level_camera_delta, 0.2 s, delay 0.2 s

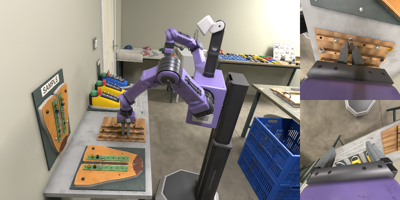R 154 389 1340, 0 100 0, -25 0 -97, 94. L -86 666 896, 0 100 1, -100 0 -3, 17. Base. Camera 707, 4 45 89, 100 -8 0

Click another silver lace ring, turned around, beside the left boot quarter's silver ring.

R500500500 L500510500500499500500 B500500500
